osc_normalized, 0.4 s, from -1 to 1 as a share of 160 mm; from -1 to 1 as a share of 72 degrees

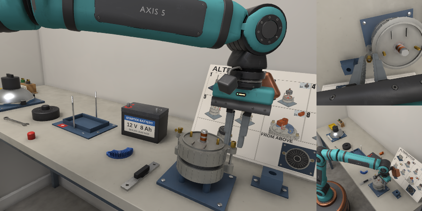R 621 -441 131, 0 0 -100, -25 97 0, 16. Base. Camera 214 -583 318, 71 65 -29, 69 -72 5

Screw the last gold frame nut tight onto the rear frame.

[0.000, 0.002, 0.002, 0.000, -0.001, 0.662, 0.71, 0.000, 0.000, 0.000]
